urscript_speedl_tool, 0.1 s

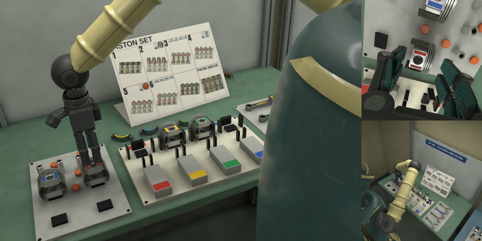R -276 565 781, 0 100 0, -39 0 92, 62. Base. Camera 675, -3 52 85, 100 5 0

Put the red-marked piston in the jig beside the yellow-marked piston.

speedl(in_tool([-0.010, -0.003, 0.056, 0.00, 0.00, 0.00]), a=5)
rq_move(114)
set_base([0.000, 0.000, 0.00])
